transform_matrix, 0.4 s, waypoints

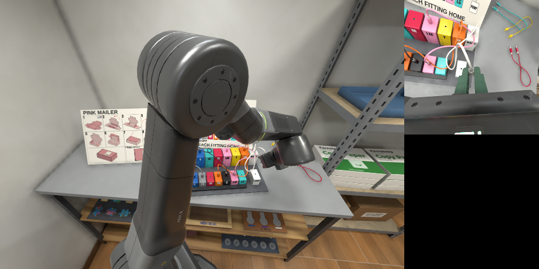R 85 -536 201, 44 -43 -79, -37 -89 27, 10. Base. Head -38 39. Camera -103 -54 681, 62 -48 -62, -61 -79 0
matrix: 0.815 -0.374 0.443 0.085 -0.173 -0.886 -0.430 -0.536 0.554 0.274 -0.787 0.201; gripper: 0.010
base: 0.000 0.000 0.000
head: -0.656 0.672

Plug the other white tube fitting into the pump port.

matrix: 0.605 -0.547 0.578 0.099 -0.376 -0.837 -0.398 -0.536 0.701 0.024 -0.712 0.103; gripper: 0.000
